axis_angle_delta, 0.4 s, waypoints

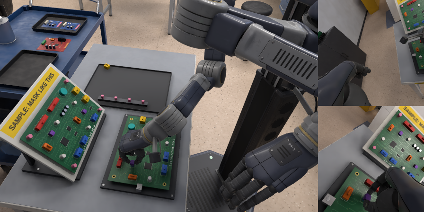R 508 101 54, -1 0 -100, 89 -46 -1, 4, tips 15 33 124, 16 60 125, 6 44 72, -10 40 65, -21 39 58. L 328 383 307, 0 0 -100, -100 0 0, 96, tips 15 12 123, 21 -106 124, 4 -106 125, -13 -107 122, -28 -104 102. Base. Camera 596 540 751, -26 -66 -70, -94 33 4

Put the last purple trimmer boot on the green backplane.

right position: 0.1 -0.2 0.0; rotation: 0.56 0.30 0.77 0.1; gripper: 0.1; thumb: 0.0 0.1 0.0; index: 0.0 -0.1 -0.1; middle: 0.0 0.0 0.0; ring: 0.0 0.0 0.0; little: 0.0 0.0 0.0
left position: 0.0 0.0 0.0; rotation: 0.99 0.16 -0.02 0.1
